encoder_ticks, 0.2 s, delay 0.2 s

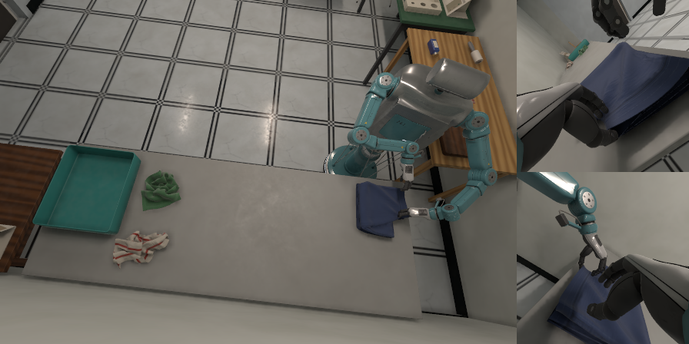R joints 73 4 -96 113 14 -85 97, 392 129 938, 17 25 -95, 93 28 23, 46, tips 15 16 124, 21 77 125, 4 77 125. L joints 52 46 -54 80 95 -56 -55, 524 219 856, 4 -10 -99, -36 93 -11, 36, tips 15 -19 124, 21 -71 125, 4 -71 125. Torso joints 324. Base. Camera 1213 -471 2195, -37 -12 -92, -44 89 6
2875,2096,953,3333,2207,1082,3149,46,15,16,124,21,77,125,4,77,125,2634,2566,1432,2959,3130,1411,1422,36,15,-19,124,21,-71,125,4,-71,125,324,0,0,2048

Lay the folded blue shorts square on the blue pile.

2875,2096,953,3333,2207,1082,3149,46,15,16,124,21,78,125,4,77,125,2637,2578,1436,2972,3134,1402,1428,47,15,-13,124,21,-75,125,4,-75,125,324,0,0,2048
